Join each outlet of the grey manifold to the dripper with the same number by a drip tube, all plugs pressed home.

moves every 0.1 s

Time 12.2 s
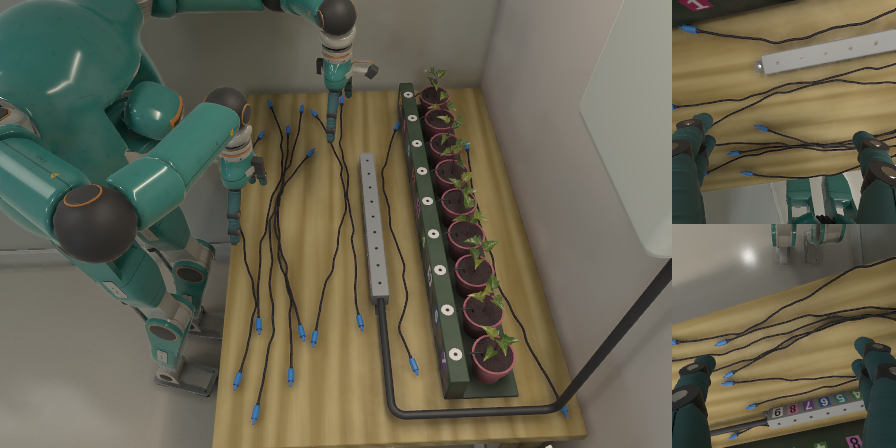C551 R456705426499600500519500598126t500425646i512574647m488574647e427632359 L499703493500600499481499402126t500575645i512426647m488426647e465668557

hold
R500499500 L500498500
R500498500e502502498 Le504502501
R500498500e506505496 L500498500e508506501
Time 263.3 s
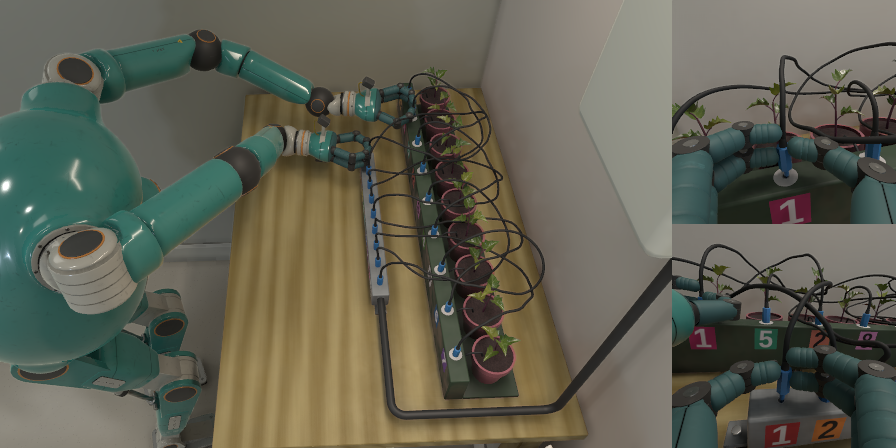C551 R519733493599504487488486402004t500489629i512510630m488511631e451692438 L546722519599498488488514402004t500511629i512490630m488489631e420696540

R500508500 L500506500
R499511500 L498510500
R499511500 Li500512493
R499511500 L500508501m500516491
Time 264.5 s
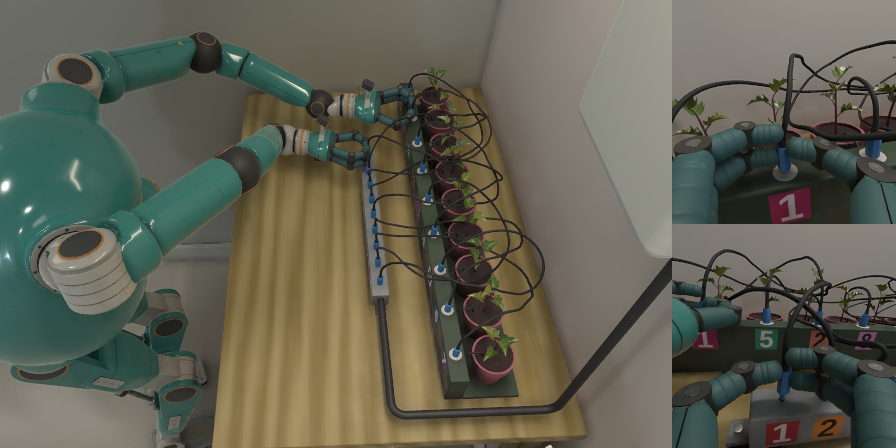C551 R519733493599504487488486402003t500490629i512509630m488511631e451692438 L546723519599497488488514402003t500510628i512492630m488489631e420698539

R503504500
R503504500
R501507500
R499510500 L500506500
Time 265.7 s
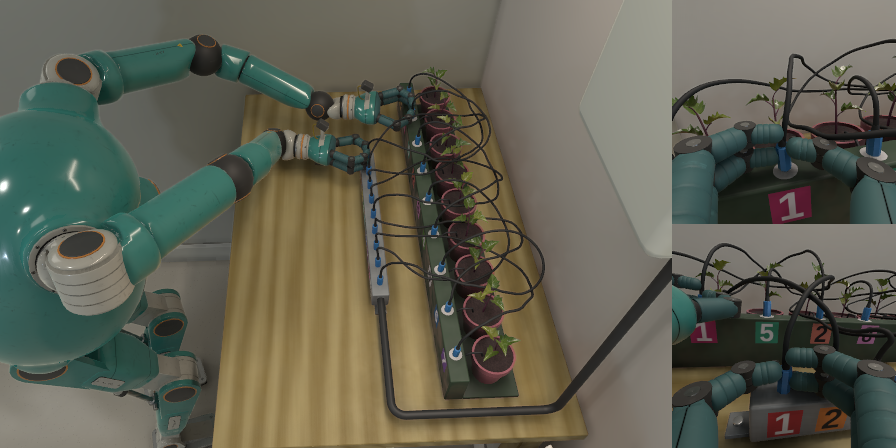C551 R519736493599502487487487402003t500490628i512509630m488511631e448697438 L546724519599496488489514402003t500510628i512491630m488489631e420699538

R500518500 L500521501
R499518500
R499517500 L500516501
R499510500 L500509501
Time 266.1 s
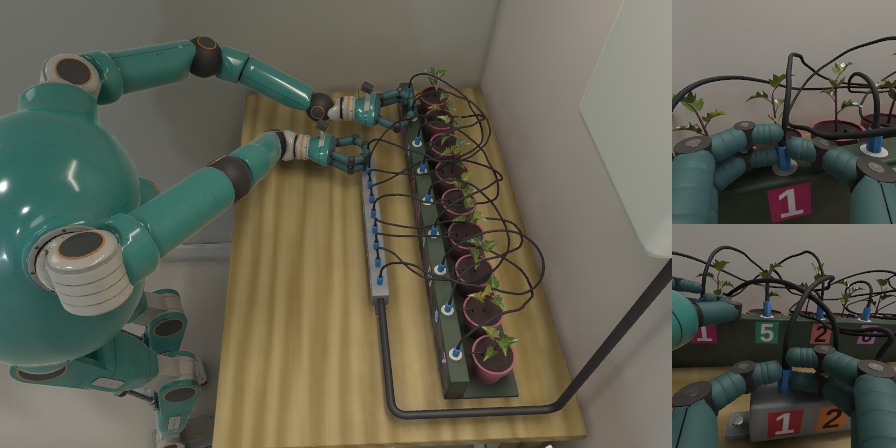C551 R519736494599502487487487402003t500490628i512509630m488511631e447698438 L546725519599496488489514402003t500510628i512491630m488489631e420699538

R499504500 L500503501
R499503500 L500502501
hold
hold
R500501500 L500501500t500485490
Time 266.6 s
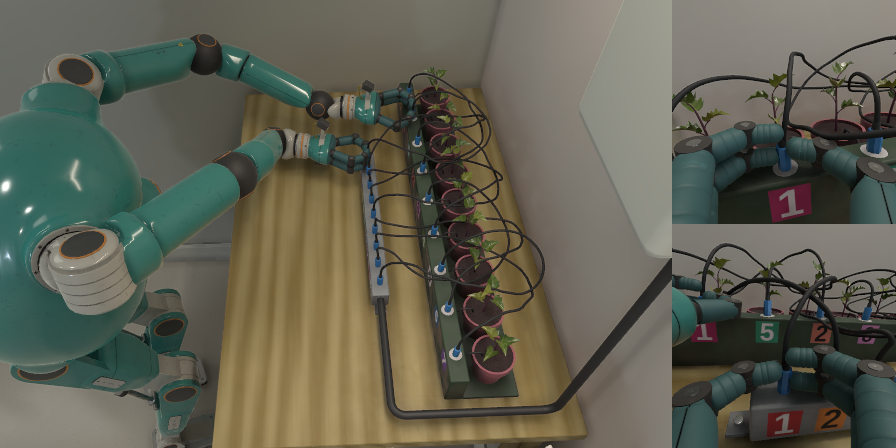C551 R519736494599504487488486402003t500490628i512509630m488511631e450695438 L546724519599498488488514402003t500510628i512491630m488489631e419699539

R500500500t500510493i500492495m500490494 L500500500t500490493i500508495m500511493
Rt500500498i500501498m500499498 Lt500500498i500499498m500501497
R498500500t500493501i500507500m500505500 L498500501t500507501i500492500m500495499
R493499501t500492502i500508501m500506500 L493500501t500508502i500492501m500494500
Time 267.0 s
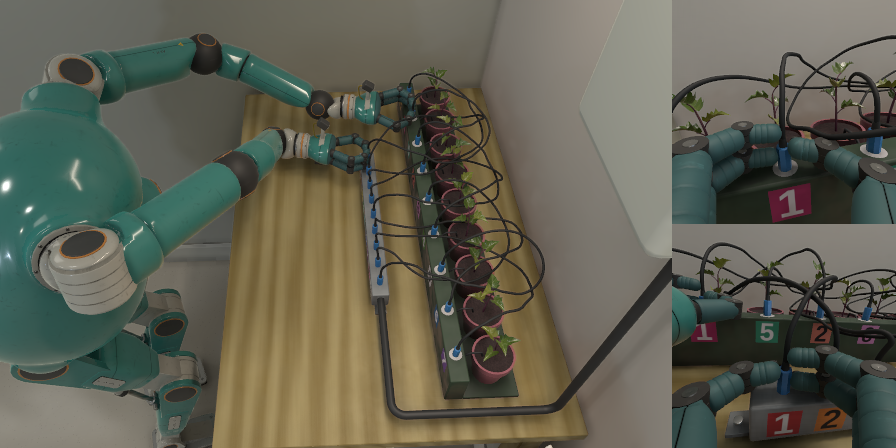C551 R519736493599504487488486402008t500487628i512512630m488513630e450695438 L546724519599498488488514402008t500513628i512488630m488488630e419698539

R486497502t500494501i500505501 L487498502t500507502i500493501m500494500
R482489501501500501500t500495500i500504500m500504500e503480502 L488490501t500503500i500497500m500497500
R482481498502500504500t500498500i500502500 L493481500i500499500
R486477494506499511500 L494470498e494476510
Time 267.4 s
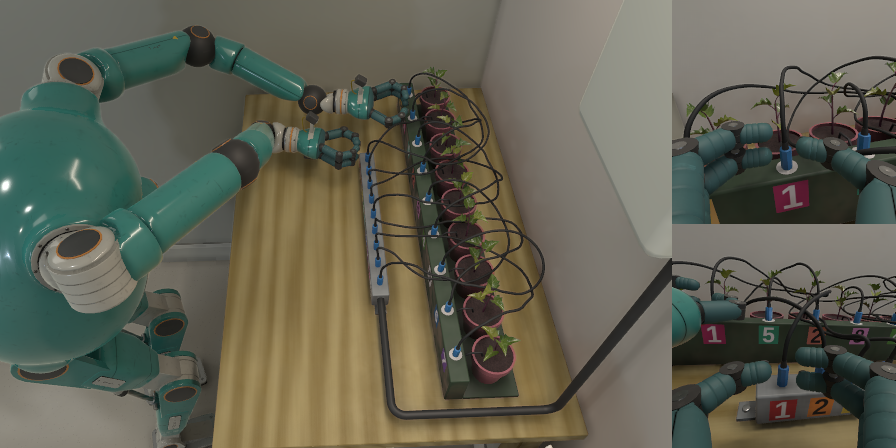C551 R512731494599507488489487402020t500481629i512518630m488518630e452686438 L542719519599498488488514402019t500519629i512483631m488483630e415695544

R489476490511499518500 L492464496e493469512
R493471482513498521500 L489459492
R497470473514496521500 L488463488
R504467462513494517500 L489466485
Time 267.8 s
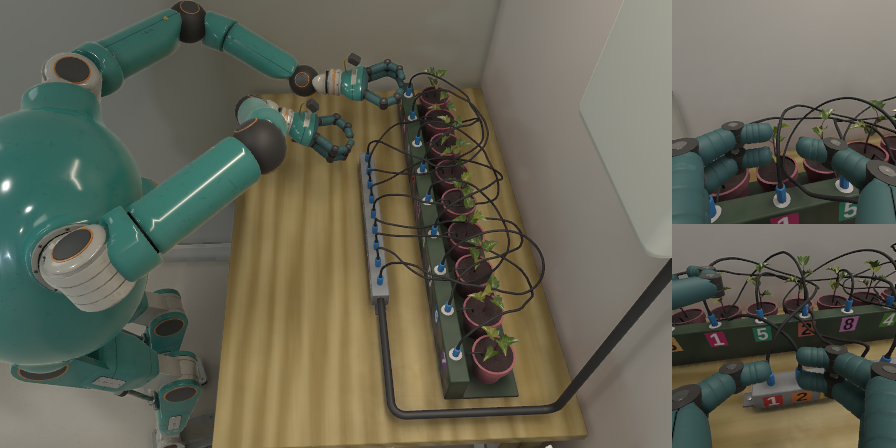C551 R508720486593536496494503400021t500480630i512518630m488518630e469663425 L537702516599498488488514402019t500519629i512483631m488483630e412681549

R510470453511493513500 L490476483
R515475448508492508500 L492484484
R519480447505492503500 L495490487
R521486446503492499500 L497497492
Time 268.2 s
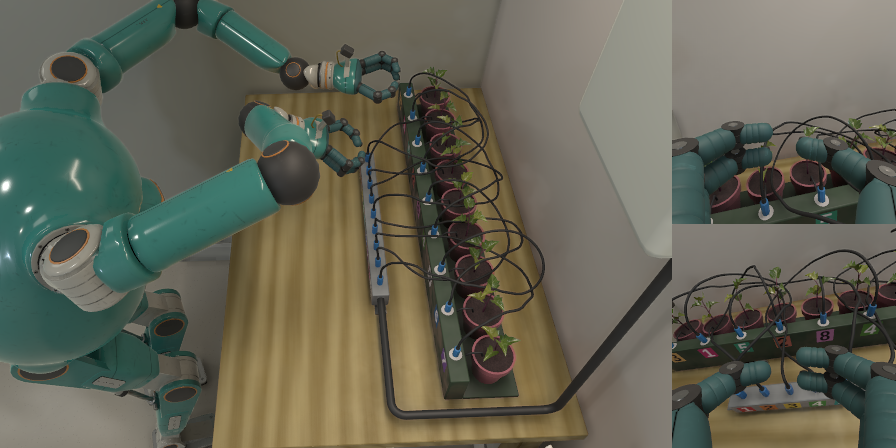C551 R512710468588547511504514401021t500480630i512518630m488518630e482649393 L533695510599498488488514402019t500519629i512483631m488483630e411674549

R523490447501492496500
R524493447500493494500e503491434
R525496447499493493500e497494438
R526500447497492491500e494502437
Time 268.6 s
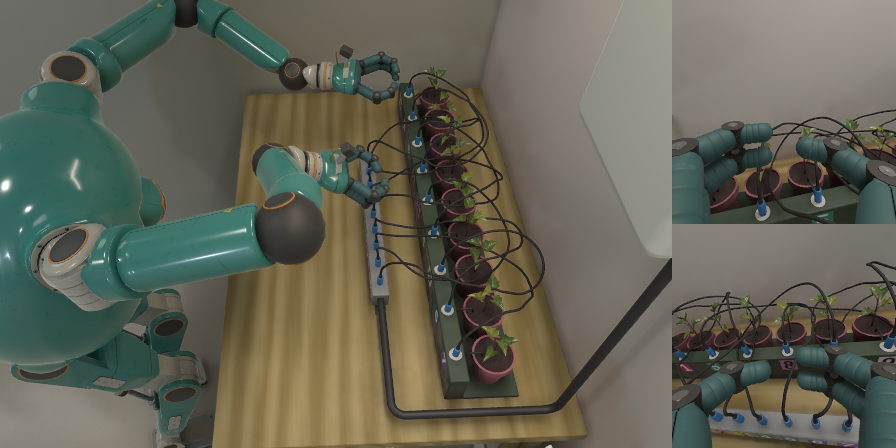C551 R522705445589541522517516403021t500480630i512518630m488518630e484645364 L533694509599498487488514402019t500519629i512483631m488483630e411673549

R526504448496492490500e491508439
R527508449495493488500
R528513451495493487500 L500499500
R528521456494493486500
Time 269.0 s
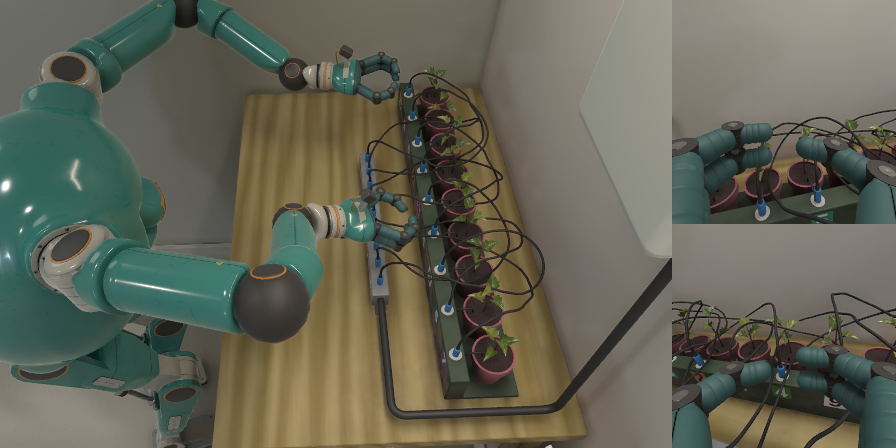C551 R535708419591526531531504405021t500480630i512518630m488518630e479650340 L533694509599498487488514402019t500519629i512483631m488483630e411674549

R527525463493493485500
R522528475493494487500
R517529485494496489500
R512524494496498492500
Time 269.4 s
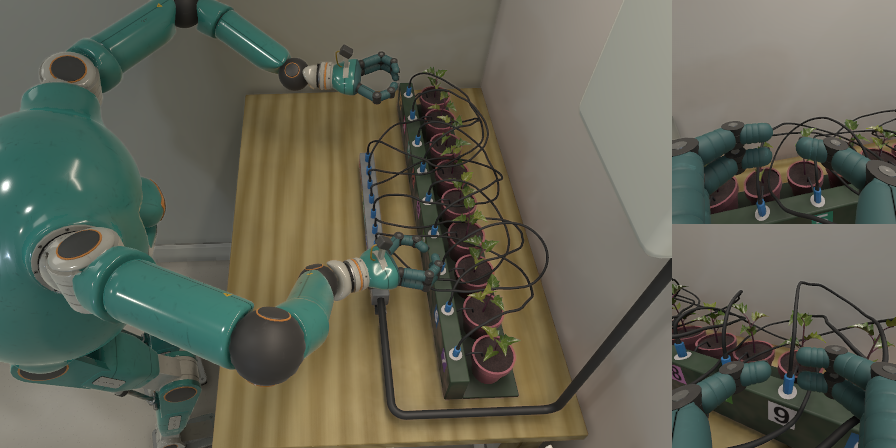C551 R544718408592513537538489408021t500481630i512518630m488518630e479660333 L533694509599498487488514402019t500519629i512483631m488483630e411673549

R508518499497499495500
R504509501
hold
hold
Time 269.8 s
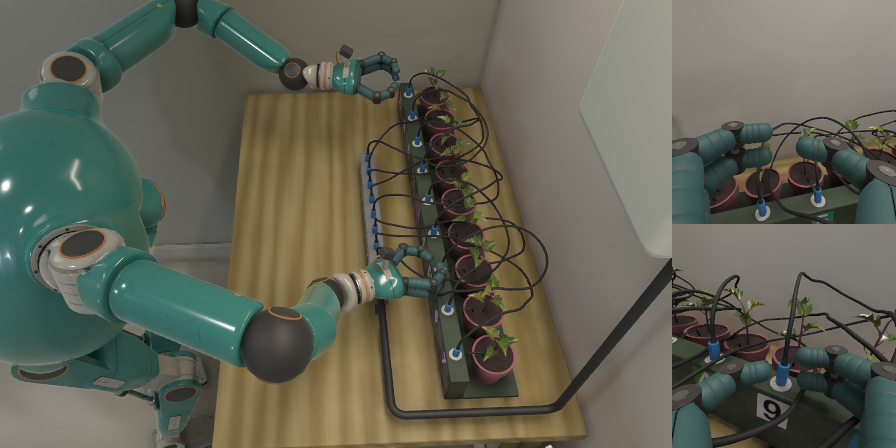C551 R547724407592509538539483410021t500481630i512518630m488518630e481664336 L533694509599498487488514402019t500519629i512483631m488483630e411673549

R504502502
R508503504
R510504504e504502508
R509503504e504500509
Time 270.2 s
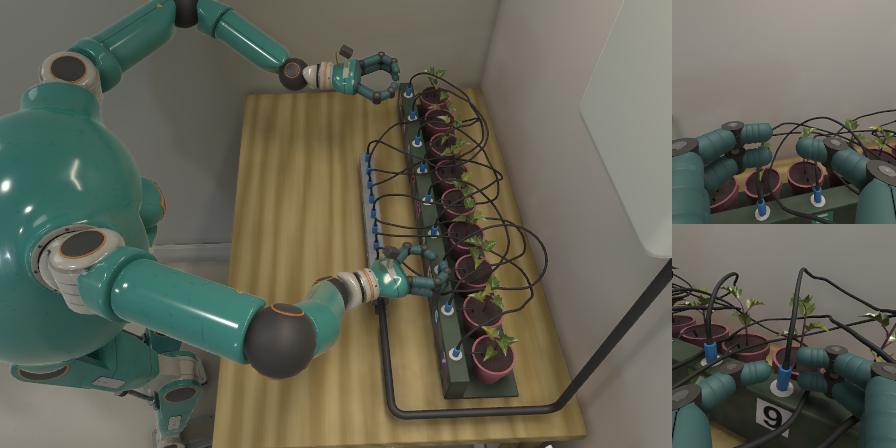C551 R550725408592509538539483409021t500481630i512518630m488518630e482665338 L533694509599498487488514402019t500519629i512483631m488483630e411674549

R506502503
R503500501
hold
Rt500505499i500496500m500496500
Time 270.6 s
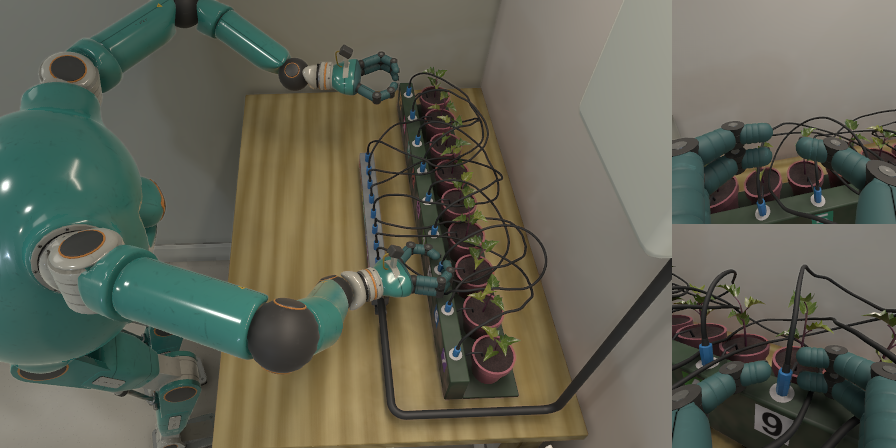C551 R551725409592509538539483409021t500481630i512518630m488518630e482664339 L533694509599498487488514402019t500519629i512483631m488483630e411674549

Rt500506500i500495500m500495500
hold
Rt500503500i500495500m500495500
Rt500503500i500495500m500495500
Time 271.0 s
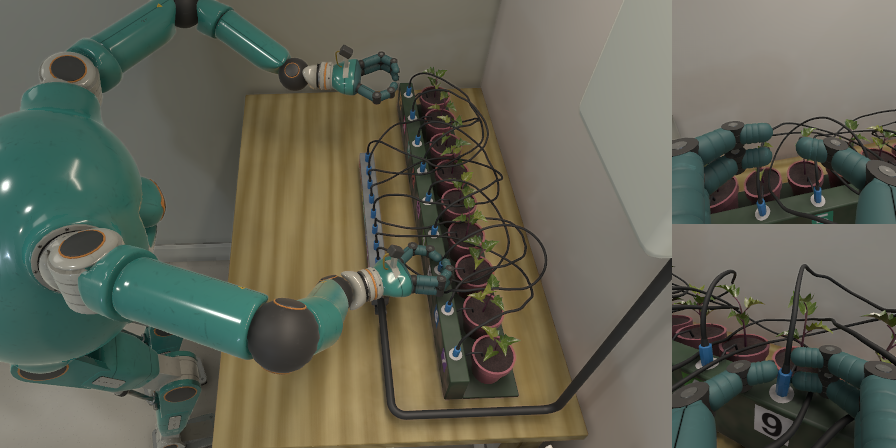C551 R551725409592509538539483409010t500486630i512513630m488513630e482664339 L533694509599498487488514402019t500519629i512483631m488483630e411674549

Rt500503500i500495500m500495500
Rt500499500i500495500m500501500
Ri500495500m500501500
Ri500494499
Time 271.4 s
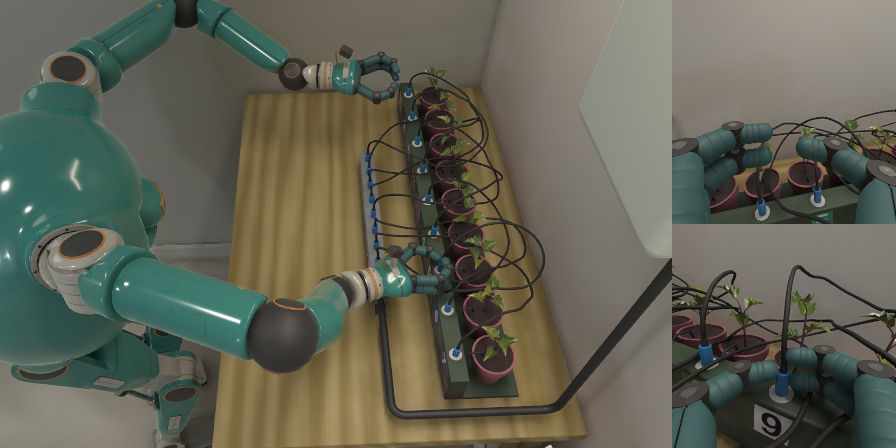C551 R551725409592509538539483409008t500486630i512509631m488512631e482664339 L533694509599498487488514402019t500519629i512483631m488483630e411674549

Ri500494500
Ri500494499
Rt500504498i500497498m500497499
Rt500511494i500492494m500492496
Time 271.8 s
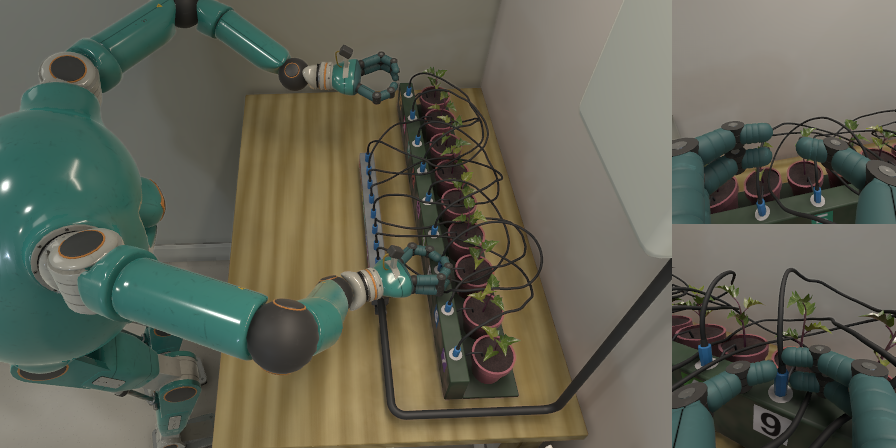C551 R551725409592509538539483409006t500486630i512507631m488511630e482664339 L533694509599498487488514402019t500519629i512483631m488483630e411674549

Rt500516490i500488491m500487493
Rt500517489i500486491m500487493
hold
hold
